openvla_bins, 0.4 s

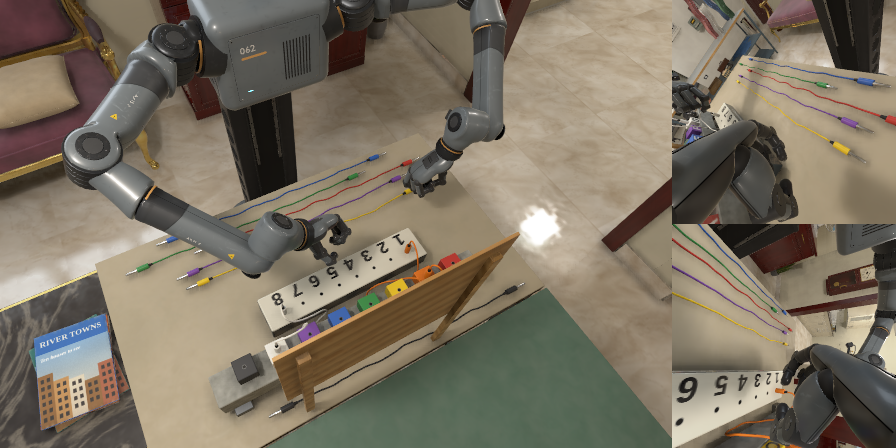R 8 60 1004, 55 61 56, 30 -78 55, 13, tips 17 26 108, 26 66 109, 6 44 75, -13 40 66. L 240 -93 1156, 25 57 78, 95 -32 -8, 13, tips 17 -26 108, 26 -67 109, 6 -44 75, -13 -41 67. Base. Camera 1896, 3 -52 -86

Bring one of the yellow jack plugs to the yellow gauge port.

80 131 137 121 72 118 34 128 128 128 128 128 128 128 128 128 128 128 128 117 122 146 156 142 163 34 128 128 128 128 128 128 128 128 128 128 128 128 128 128 128
